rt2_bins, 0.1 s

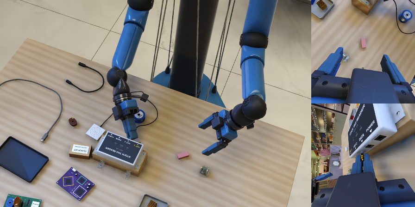R 564 -136 59, 81 44 -39, -10 -55 -83, 8. L 557 116 125, 15 -56 -82, -97 -25 -1, 94. Base. Camera 1398 35 1495, -57 -7 -82, -19 98 5

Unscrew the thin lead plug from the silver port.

0 128 128 128 109 132 128 240 128 128 128 128 128 128 0 128 128 128
